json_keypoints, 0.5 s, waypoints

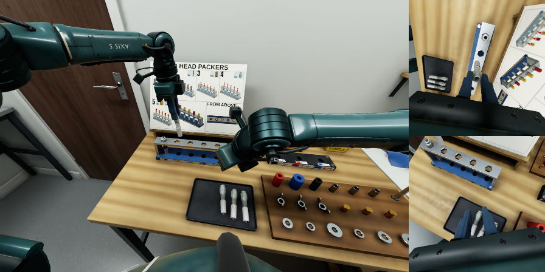R 412 -11 163, 42 26 -87, 60 -80 5, 23. L 550 176 222, 0 -8 -100, 100 0 0, 18. Base. Head 8 39. Camera 114 12 492, 77 11 -63, 14 -99 0
{"right": {"points": [361.3, -41.9, 267.1, 399.1, 6.3, 161.7, 424.8, -27.8, 163.9]}, "left": {"points": [550.6, 186.4, 341.8, 569.3, 176.4, 222.2, 530.9, 176.2, 222.3]}, "base": [0.0, 0.0, 0.000], "head": [0.142, 0.680]}

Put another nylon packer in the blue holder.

{"right": {"points": [352.9, -20.3, 229.4, 368.3, 6.2, 111.5, 379.4, -35.1, 111.4]}, "left": {"points": [557.7, 189.6, 336.4, 572.5, 189.6, 216.4, 543.1, 189.4, 216.3]}, "base": [-0.2, 0.1, 0.000]}
